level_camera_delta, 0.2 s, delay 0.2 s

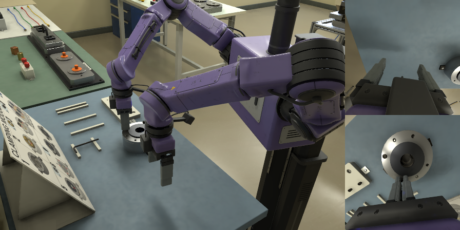R -153 610 899, 0 100 0, 20 0 -98, 8. L -23 562 624, 0 100 0, -38 0 93, 88. Base. Camera 680, 1 53 85, 100 -2 0

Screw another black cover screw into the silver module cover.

R501499500500623500492 L500500500500500500500
